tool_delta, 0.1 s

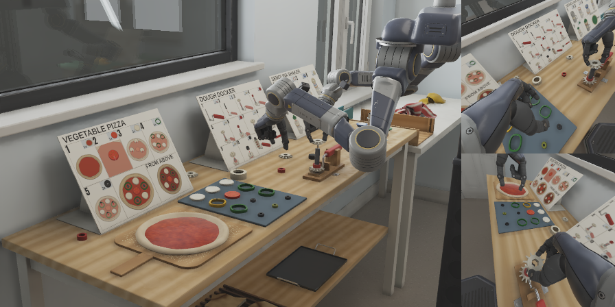R 305 568 1945, 11 94 -32, -97 3 -24, 20, tips 15 22 125, 15 70 126, 7 44 64, -10 42 57, -22 41 52. L 150 516 1718, 29 94 19, 55 0 -84, 32, tips 15 -14 125, 15 -79 125, 6 -44 74, -10 -40 66, -21 -39 60. Base. Camera 713, 0 31 95, 100 0 0

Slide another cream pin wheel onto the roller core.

R497500513500500500485t500510498i502489498m500500500r500499501l501499501 L500500500500500500501t500500500i500500500m500500499r500500500l500500500 B500500500
